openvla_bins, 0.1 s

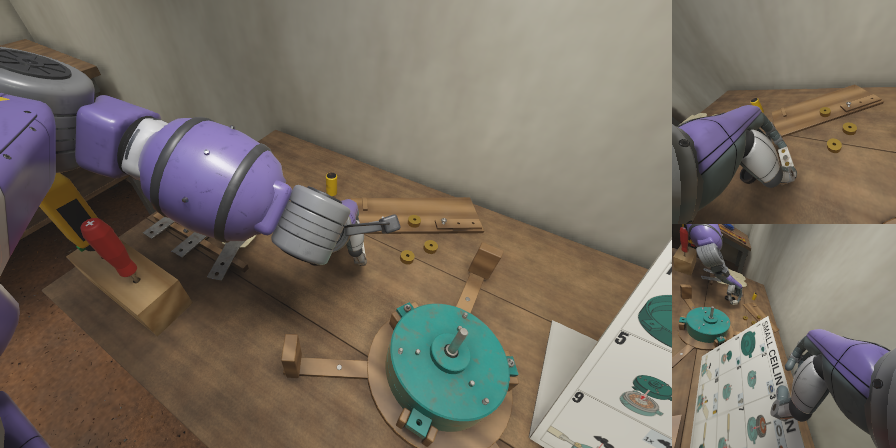R 478 76 162, 0 68 73, -34 -69 64, 16, tips 17 25 106, 17 69 108, 6 43 74, -10 40 66. L 41 43 558, 32 63 71, 8 73 -68, 17, tips 15 -25 124, 15 -69 125, 6 -45 63, -10 -43 56. Base. Head 32 47. Camera 491, 0 -68 -73

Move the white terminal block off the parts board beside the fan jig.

128 128 128 128 128 128 43 128 128 128 128 128 128 128 128 128 128 128 128 122 138 126 128 135 136 4 128 128 128 128 128 128 128 128 128 128 128 128 128 128 128 128 128
